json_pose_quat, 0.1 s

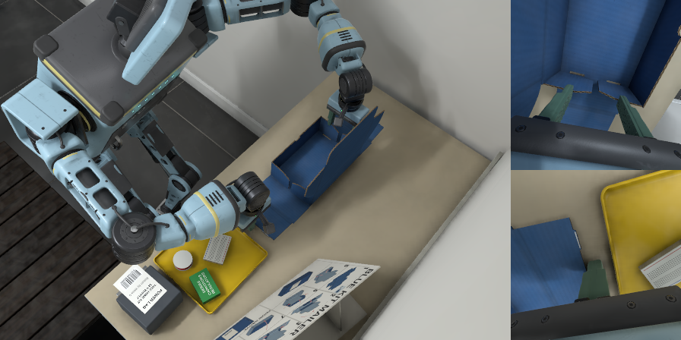R 505 -39 12, 1 0 -100, -10 -99 -1, 0. L 546 360 82, 0 1 -100, -100 6 0, 70. Base. Camera 851 -546 1330, -29 43 -86, 80 60 3
{"right": {"position": [0.505, -0.039, 0.012], "rotation": [0.002, -0.999, 0.051, -0.004], "gripper": 0.000}, "left": {"position": [0.546, 0.360, 0.082], "rotation": [0.002, -0.684, 0.729, 0.004], "gripper": 0.070}, "base": [0.000, 0.000, 0.000]}

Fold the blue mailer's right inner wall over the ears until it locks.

{"right": {"position": [0.508, -0.034, 0.008], "rotation": [0.002, -0.999, 0.050, -0.002]}, "left": {"position": [0.547, 0.362, 0.062], "rotation": [-0.007, -0.685, 0.728, 0.014], "gripper": 0.072}}
